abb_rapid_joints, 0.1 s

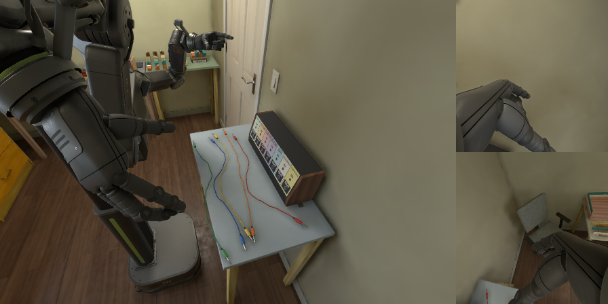R joints 166 -11 79 97 46 81 -162, 223 -511 676, 69 26 -67, -9 -90 -44, 81, tips 13 -10 103, 18 89 104, 3 90 105, -11 90 102, -24 88 86. L joints 59 48 -17 137 54 -59 118, 443 99 635, 26 -97 -1, -95 -25 -17, 61, tips 13 11 103, 13 -89 104, 5 -36 65, -9 -33 59, -18 -32 52. Torso joints 812. Base. Camera 238 -688 851, 21 70 -68, 96 -28 1
T_ROB_R: MoveAbsJ [166.0,-10.6,79.4,96.8,45.6,80.8,-162.3], vmax, fine, tool0;
T_ROB_R: g_MoveTo 80.6;
T_ROB_R: Set_thumb [12.5,-10.4,103.3];
T_ROB_R: Set_index [17.8,89.0,104.3];
T_ROB_R: Set_middle [3.3,89.6,105.3];
T_ROB_R: Set_ring [-10.6,89.9,102.2];
T_ROB_R: Set_little [-23.6,87.9,85.8];
T_ROB_L: MoveAbsJ [59.2,47.6,-17.3,136.9,54.3,-58.5,118.2], vmax, fine, tool0;
T_ROB_L: g_MoveTo 60.6;
T_ROB_L: Set_thumb [12.7,10.6,103.2];
T_ROB_L: Set_index [13.2,-88.9,103.9];
T_ROB_L: Set_middle [5.1,-36.4,64.5];
T_ROB_L: Set_ring [-8.5,-33.2,58.7];
T_ROB_L: Set_little [-17.9,-32.3,52.3];
Set_torso [811.6];
Set_base [0.0,0.0,0.0];

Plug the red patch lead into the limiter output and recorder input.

T_ROB_R: Set_index [16.8,89.0,104.3];
T_ROB_R: Set_middle [3.3,81.1,104.8];
T_ROB_R: Set_ring [-10.6,85.4,102.7];
T_ROB_R: Set_little [-23.6,86.9,86.3];
T_ROB_L: Set_thumb [12.6,10.3,103.3];
T_ROB_L: Set_index [13.1,-89.0,104.1];
T_ROB_L: Set_middle [4.9,-36.3,62.9];
T_ROB_L: Set_ring [-8.5,-33.3,56.9];
T_ROB_L: Set_little [-17.9,-32.7,50.4];
Set_base [-0.1,0.2,0.0];
